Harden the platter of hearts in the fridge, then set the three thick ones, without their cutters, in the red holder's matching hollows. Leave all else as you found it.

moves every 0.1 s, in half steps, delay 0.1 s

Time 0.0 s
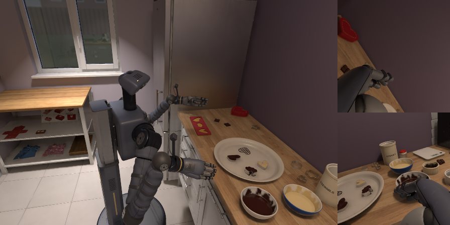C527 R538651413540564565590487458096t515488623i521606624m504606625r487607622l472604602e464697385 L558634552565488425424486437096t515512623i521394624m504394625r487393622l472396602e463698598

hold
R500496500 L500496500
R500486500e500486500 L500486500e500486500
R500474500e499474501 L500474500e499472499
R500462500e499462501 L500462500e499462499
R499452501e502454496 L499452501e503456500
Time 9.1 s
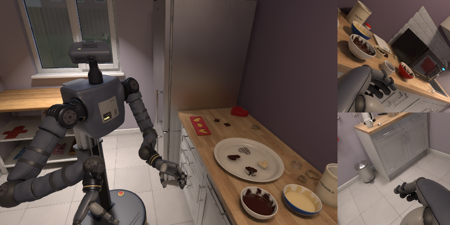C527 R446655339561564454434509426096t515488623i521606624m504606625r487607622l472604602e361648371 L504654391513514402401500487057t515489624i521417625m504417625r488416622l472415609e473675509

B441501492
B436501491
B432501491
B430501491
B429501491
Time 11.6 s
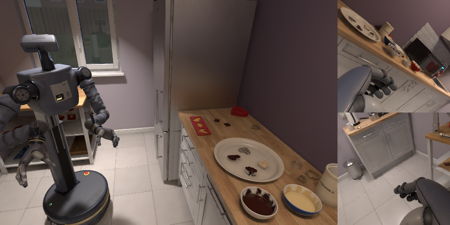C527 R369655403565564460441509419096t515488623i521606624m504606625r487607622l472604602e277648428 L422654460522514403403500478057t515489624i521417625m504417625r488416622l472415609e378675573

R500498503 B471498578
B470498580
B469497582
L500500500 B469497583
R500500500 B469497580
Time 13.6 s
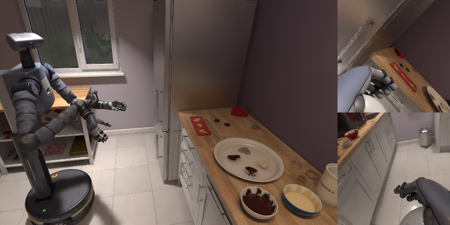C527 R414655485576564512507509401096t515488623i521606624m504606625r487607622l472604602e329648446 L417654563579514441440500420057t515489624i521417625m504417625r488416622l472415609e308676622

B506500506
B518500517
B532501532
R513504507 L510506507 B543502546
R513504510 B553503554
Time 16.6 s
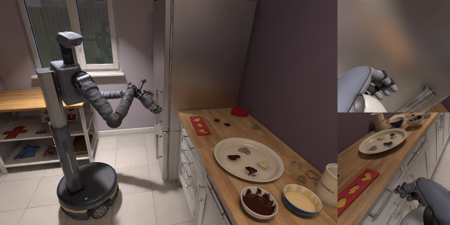C527 R482655575566564540545509411096t515488623i521606624m504606625r487607622l472604602e419648506 L465665651589514457456500410049t515483624i521420625m504419625r488419622l472417609e335672667

L554534490499524501500e547464508
L549520478500518500500e547466497
L542512474501512501500e544470488
L534506475501508501500e537474487
L526504481500506500500e529478489
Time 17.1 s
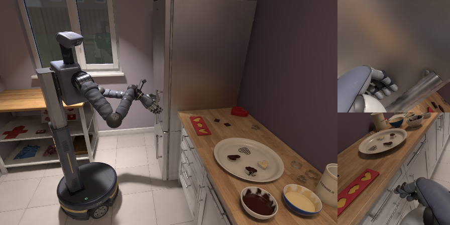C527 R482655575566564540545509411096t515488623i521606624m504606625r487607622l472604602e419648506 L478671646580514442441500419052t515487624i521420625m504419625r488419622l472417609e345664667

L513502490
hold
L500500500
hold
L500500500t500496500i500504500m500504500r500504500l500503500
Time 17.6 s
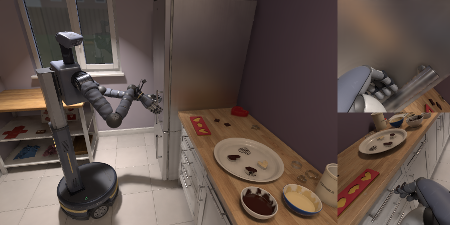C527 R482655575566564540545509411096t515488623i521606624m504606625r487607622l472604602e419648506 L480672644579514440439500420052t515487624i521420625m504419625r488419622l472417609e349661666

Lt500495500i500505500r500505500l500504500
Lt500495500i500505500m500504500r500505500l500504500
Lt500496500i500505500m500504500r500505500l500504500
Lt500496500i500505500m500504500r500505500l500504500
Lt500496500i500505500m500504500r500505500l500504500
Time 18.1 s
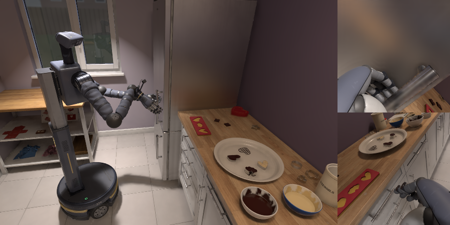C527 R482655575566564540545509411096t515488623i521606624m504606625r487607622l472604602e419648506 L480672644579514440440500420040t515481624i521426625m504425625r488426622l472422609e349661666

Lt500496500i500505500m500504500r500505500l500504500
Lt500496500i500505500m500504501r500505500l500504500
Lt500496500i500505500m500504501r500505500l500504500
Lt500496500i500505500m500505500r500505500l500505500
Lt500496500i500505500m500506500r500505500l500505500
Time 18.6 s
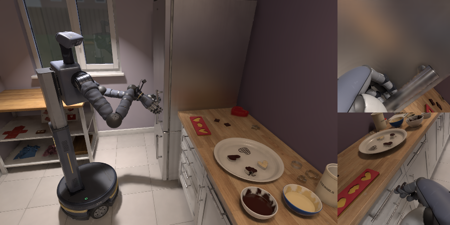C527 R482655575566564540545509411096t515488623i521606624m504606625r487607622l472604602e419648506 L480672644579514440440500420028t515475624i521434625m504431626r488434622l472429609e349661666

Lt500496500i500505500m500506500r500505500l500505500
Lt500495500i500505500m500505500r500505500l500505500
Lt499495500i500506500m500506500r500505500l500506500
Lt499495500i500506500m500506500r500505500l500506500
Lt500495500i500506500m500506500r500501500l500506500
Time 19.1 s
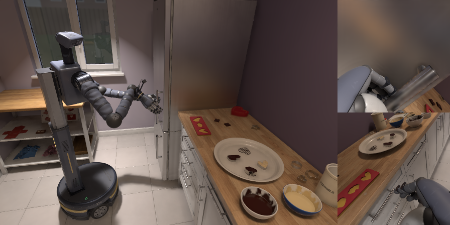C527 R482655575566564540545509411096t515488623i521606624m504606625r487607622l472604602e419648506 L480672644579514440440500420013t515469625i521442626m504440626r488440622l472437609e349661666

Lt500495500i500506500m500506500
Lt500499500i500505500m500506500l501500500
Lt501490497i500507497m500503498r500502499l501503499
Lt504469486i498520490m500506495r500505498
Lt507453472i497529484m501510493r501507497
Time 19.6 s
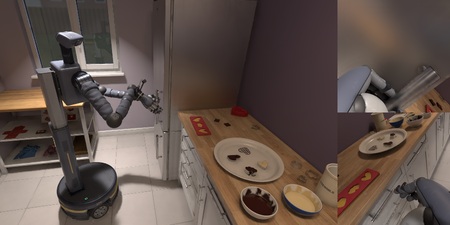C527 R482655575566564540545509411096t515488623i521606624m504606625r487607622l472604602e419648506 L480672645579514440440500420004t515466625i522446626m504448625r487442622l472440609e349661666

Lt508451466i496528484m501512493r501507497l500504499
Lt507453468i495525486r501507497l500505499
L493498501500498500500t507456470i497526485m499508496l501507498
L486500503t507458472m498507496l502508498
L475500499499496501500e483504525
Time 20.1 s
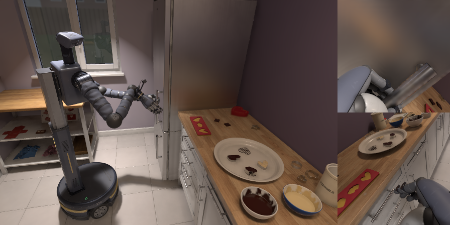C527 R483655574566564540545509411096t515488623i521606624m504606625r487607622l472604602e419648506 L481672643579514441440501420000t515459622i521449624m505452622r488445620l471438610e350662665

L462500498499494501500e475506535
L444502496497492500500t508458470r501505498l502506499e460522530
L427502496496490501500e444538520
L414502497497488503500
L411502500499486501500
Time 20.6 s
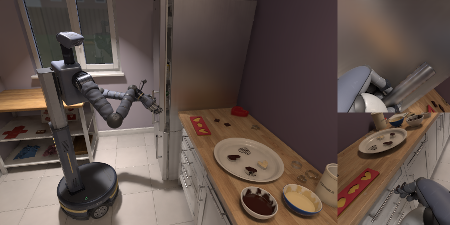C527 R483655575566564540545509411096t515488623i521606624m504606625r487607622l472604602e419648506 L470672642583514446445501417000t515456620i521448624m503454621r488446620l472437610e342666669

L412502507499484501500t508462474i498528484m502505497l501508498
L411502511499482501500e422534511
L405504514499482501500e421530510
L401504518497482500500i497529484m501506497r500501500e416528505
L402504522497484500500t507463475e412530493
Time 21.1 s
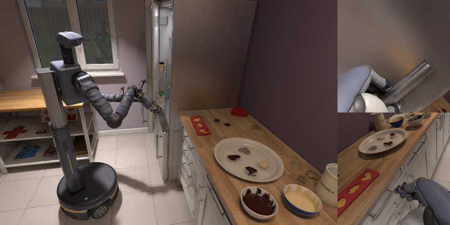C527 R483655575566564540545509411096t515488623i521606624m504606625r487607622l472604602e419648506 L446672644590514458458501409000t516454620i521448624m505454621r488448619l472438610e322676672

L403504526499484501500i497529483
L403502529499482501500r500502499
L403502535500482500500t505462474i496528483e409510501
L402500539499484499500t506462472i496529483e409502507
L402500542499484499500t506462472m498507496r500501500e409494509
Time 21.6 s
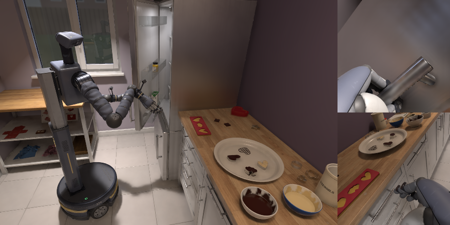C527 R482655575566564540545509411096t515488623i521606624m504606625r487607622l472604602e419648506 L421672652595514473472501404000t517453620i522449625m507453622r488450618l473444608e299682671

L404500545500482500500e409488509
L406500546500482500500i496530483e411482511
L407500550499484499500m498508496r500501500e411476511
L408500552499484499500t506462472e412468515
L411500555500482500500i496531482e415462512
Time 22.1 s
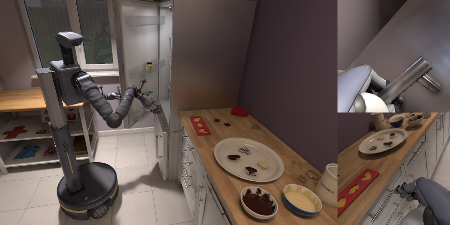C527 R482655575566564540545509411096t515488623i521606624m504606625r487607622l472604602e419649506 L395672665598514487487500401000t516452620i522448626m506453622r488451619l473444608e274678674

L413500556500482500500i496531482m500509495r500501500e411464491
L415500559500484500500i496532482e406468466
L417500561500484500500t508463472e408468450
L418500565499482499500t508464473r500501500l500501500e415466443
L424500562500484500500i496533481e428468442
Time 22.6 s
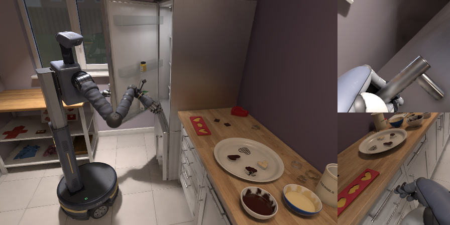C527 R483655575566564540545509411096t515488623i521606624m504606625r487607622l472604602e419648506 L373672681599514502502500400000t515450619i522448626m504455622r488453619l472444608e251668670

L450500537500488500500t509464473e457482458
L480500511r500501500l500502500e485496478
Lt508464472m502509495e499504490
Ll501502500
L494500494r500501500
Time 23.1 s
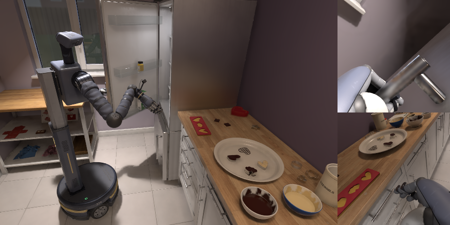C527 R483655575566564540545509411096t515488623i521606624m504606625r487607622l472604602e419648506 L365672689599514508508500400000t514449620i522448626m503454622r488454619l472445609e241663663

L468500522500494500500t509464472l501502499e478492468
L440500552500488500500r500501500e459478445
L422500572499488499500r500501500e453474425
L423500576499494499500l500501500e463480419
L425502578r500501500e476488426
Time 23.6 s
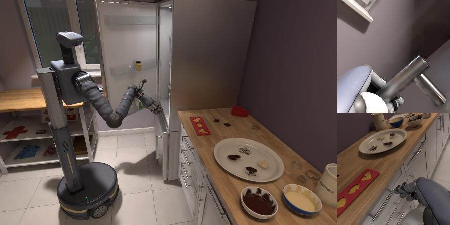C527 R483655575566564540545509411096t515488623i521606624m504606625r487607622l472604602e419648506 L354672701598514513513500401000t514449620i522448626m503455622r488455619l473446608e234660654

L428502578500496500500r500501500e488494442
L430502581e498502458
L432500585500494500500r501502500e503506475
L435500588e504504496
L436502589499494499500l500502500e503502514
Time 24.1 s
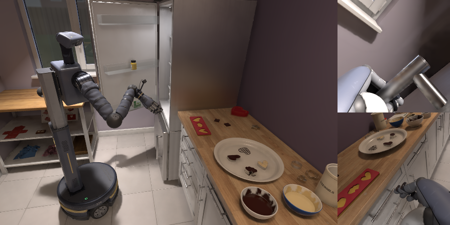C527 R483655575566564540545509411096t515488623i521606624m504606625r487607622l472604602e419648506 L337672723598515514514501401000t514449619i522448626m503455622r489457619l473445609e231658643

L440502591e501498530
L444502592e501494541
L447502595500494500500l500503499
L448502597
L451502599499494499500e503484564
